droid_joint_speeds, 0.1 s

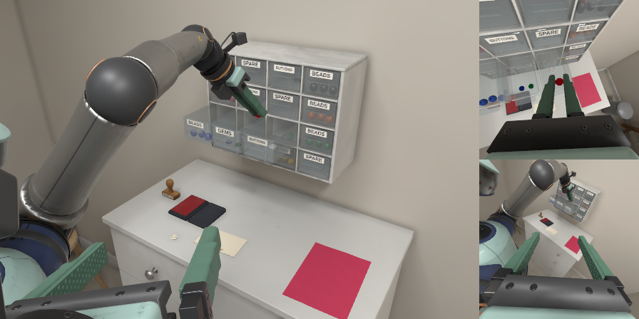R joints 91 50 -16 121 -56 78 7, 259 -99 497, 21 92 -34, 97 -17 15, 80. L joints 145 -17 109 95 71 61 -40, 474 484 374, 60 25 -76, 55 -82 16, 16. Torso joints 434. Camera 287 -332 696, 15 87 -47, 98 -18 -1

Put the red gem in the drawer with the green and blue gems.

[-0.01, 0.01, 0.01, 0.02, 0.00, -0.01, 0.00, 0.00, 0.08, -0.03, -0.15, 0.13, -0.60, -0.13, 0.28, 0.82, 0.004]
